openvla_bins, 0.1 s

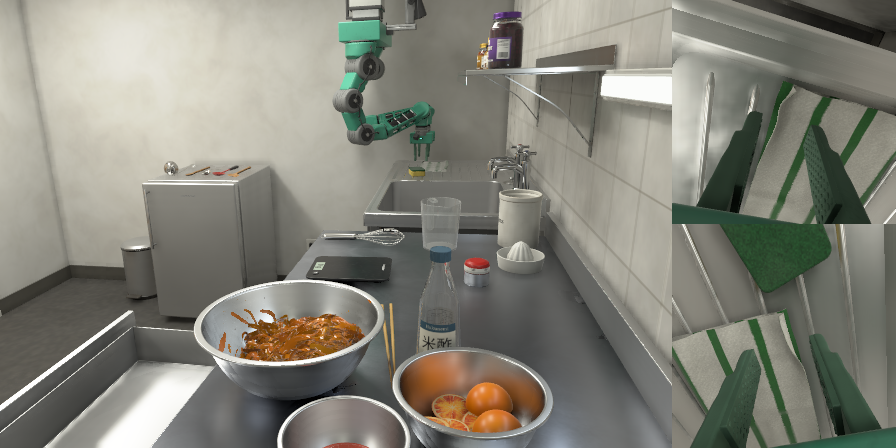R 430 -321 2587, 3 96 27, -98 -3 22, 44. L 484 -372 2820, 1 96 28, 98 4 -18, 38. Base. Camera 1360, -3 -96 -27

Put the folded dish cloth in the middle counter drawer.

128 128 128 128 128 128 108 128 128 128 128 128 128 93 128 128 128
